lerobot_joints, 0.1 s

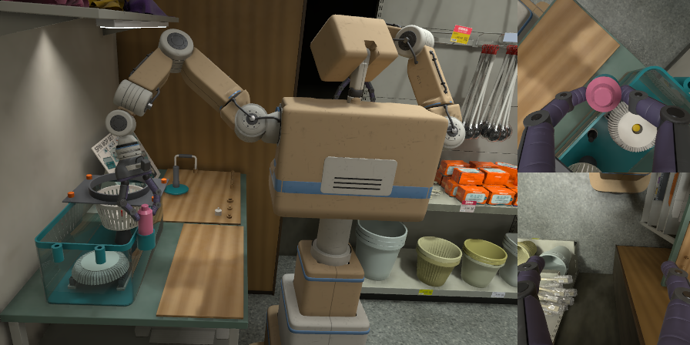R joints 154 -12 -143 65 -69 83 58, 390 -119 473, 0 0 -100, 0 100 0, 126, tips 0 -74 146, 0 74 147. L joints 153 44 65 116 30 39 35, -124 550 240, -25 -27 -93, -70 72 -2, 30, tips 0 24 145, 0 -23 146. Torso joints 524. Base. Camera -992 333 711, 93 -8 -37, -5 -100 7
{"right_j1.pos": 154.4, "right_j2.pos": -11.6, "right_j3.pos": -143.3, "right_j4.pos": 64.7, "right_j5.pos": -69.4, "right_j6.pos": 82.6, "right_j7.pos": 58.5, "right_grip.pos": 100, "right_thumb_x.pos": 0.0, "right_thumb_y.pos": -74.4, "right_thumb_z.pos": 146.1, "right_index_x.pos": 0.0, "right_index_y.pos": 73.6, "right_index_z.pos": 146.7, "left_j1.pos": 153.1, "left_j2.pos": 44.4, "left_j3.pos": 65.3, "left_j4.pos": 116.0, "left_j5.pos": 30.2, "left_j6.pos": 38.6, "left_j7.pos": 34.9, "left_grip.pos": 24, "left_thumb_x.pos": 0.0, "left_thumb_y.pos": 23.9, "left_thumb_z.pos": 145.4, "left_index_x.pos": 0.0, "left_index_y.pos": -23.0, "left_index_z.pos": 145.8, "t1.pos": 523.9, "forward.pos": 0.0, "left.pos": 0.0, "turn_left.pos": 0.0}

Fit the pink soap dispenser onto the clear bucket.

{"right_j1.pos": 154.5, "right_j2.pos": -11.6, "right_j3.pos": -143.3, "right_j4.pos": 64.7, "right_j5.pos": -69.4, "right_j6.pos": 82.6, "right_j7.pos": 58.5, "right_grip.pos": 100, "right_thumb_x.pos": 0.0, "right_thumb_y.pos": -74.4, "right_thumb_z.pos": 146.1, "right_index_x.pos": 0.0, "right_index_y.pos": 73.6, "right_index_z.pos": 146.8, "left_j1.pos": 153.0, "left_j2.pos": 45.3, "left_j3.pos": 66.0, "left_j4.pos": 116.0, "left_j5.pos": 29.9, "left_j6.pos": 37.6, "left_j7.pos": 35.2, "left_grip.pos": 12, "left_thumb_x.pos": 0.0, "left_thumb_y.pos": 2.5, "left_thumb_z.pos": 137.5, "left_index_x.pos": 0.0, "left_index_y.pos": 6.7, "left_index_z.pos": 132.7, "t1.pos": 523.9, "forward.pos": -0.2, "left.pos": 0.0, "turn_left.pos": 0.0}
